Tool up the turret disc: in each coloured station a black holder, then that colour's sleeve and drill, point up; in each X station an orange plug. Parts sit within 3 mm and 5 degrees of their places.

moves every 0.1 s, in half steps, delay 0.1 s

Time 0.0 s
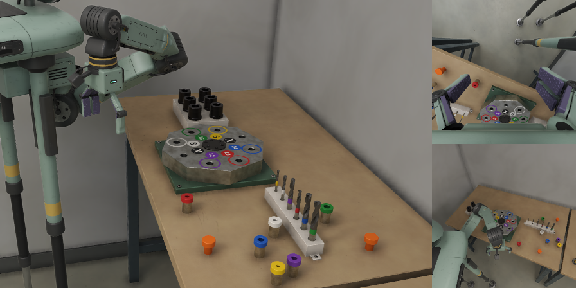C526 R440638549500600500433500574120e471615625

hold
R500494500
R500484500e500484500
R500474500e500472500
R498474499e502472501
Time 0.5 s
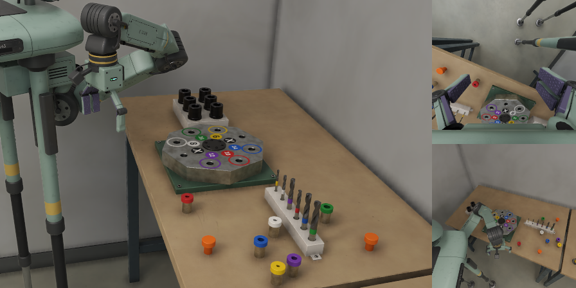C526 R440634549500600500433500574120e471612625

hold
hold
hold
hold
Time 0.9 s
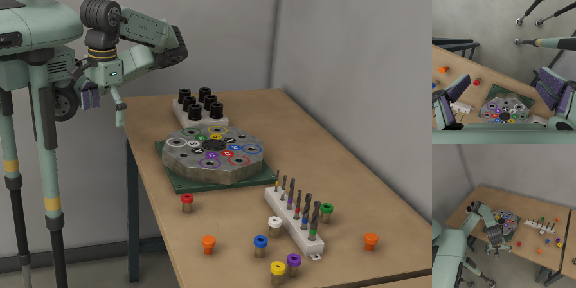C526 R440633549500600500433500574120e471610625

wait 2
B499496497
B498490493
B497483487
B496476482
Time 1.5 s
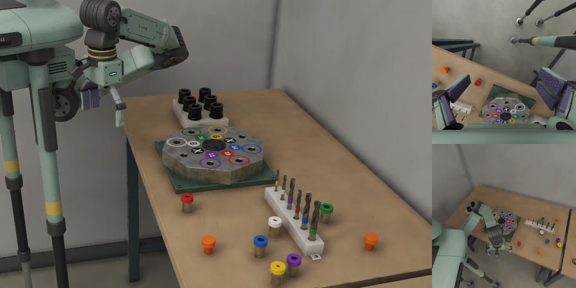C526 R441633546500600500434500575120e474610619

B495470477
B494465475
B493461471
B493459469
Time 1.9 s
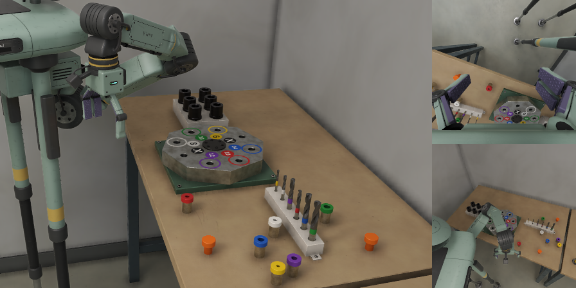C526 R444633532500600500438500578120e480610605

B493458468
B493459470
B492460470
B493463472
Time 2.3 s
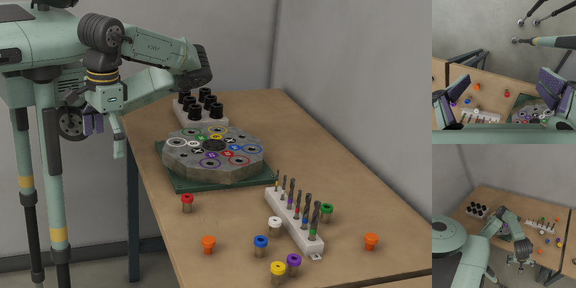C526 R448633509500600500445500584120e491610578

B494466475
B496472479
R502500501 B497479484
B498486489
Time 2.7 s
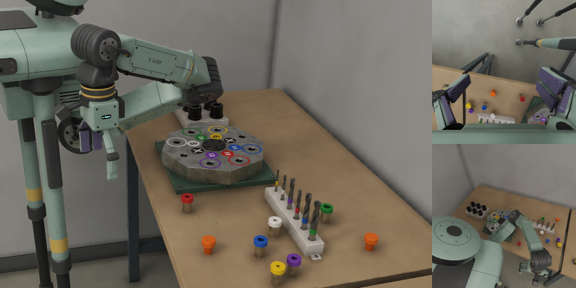C526 R449633489500600500452500587120e497610556

B498493495
hold
hold
hold
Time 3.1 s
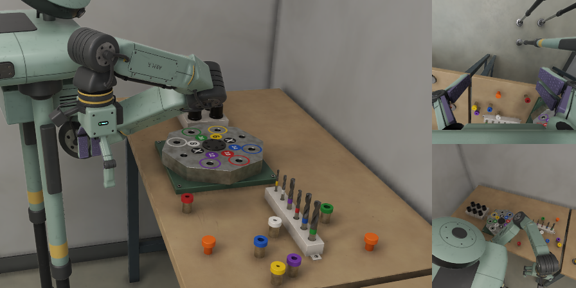C526 R449633484500600500453500588120e498610550

hold
hold
hold
R508506529500494500460
R518512561500488500460
